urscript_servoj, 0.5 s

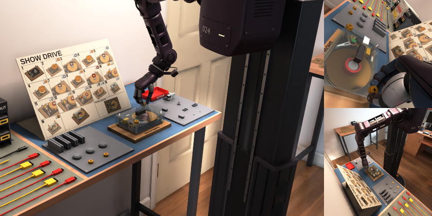R joints -17 79 -97 84 97 61 -3, 34 -464 75, 0 0 -100, 100 -8 0, 10, tips 12 26 104, 20 49 105, 5 49 105, -8 36 48, -18 34 44. Torso joints 915. Base. Camera 859 833 754, -52 -74 -41, -83 55 6
servoj([-0.2901, 1.3823, -1.6931, 1.4664, 1.6917, 1.0654, -0.0598])
rq_move(224)
set_thumb([0.012, 0.026, 0.104])
set_index([0.020, 0.049, 0.105])
set_middle([0.005, 0.049, 0.105])
set_ring([-0.008, 0.036, 0.048])
set_little([-0.018, 0.034, 0.044])
set_torso([0.915])
set_base([0.000, 0.000, 0.0000])

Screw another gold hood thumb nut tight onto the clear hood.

servoj([-0.2117, 1.3853, -1.6614, 1.7843, 2.5296, 1.1460, 0.0354])
rq_move(255)
set_thumb([0.014, 0.034, 0.102])
set_index([0.019, 0.044, 0.103])
set_middle([0.005, 0.047, 0.104])
set_ring([-0.008, 0.035, 0.049])
set_base([0.000, 0.000, 0.0001])
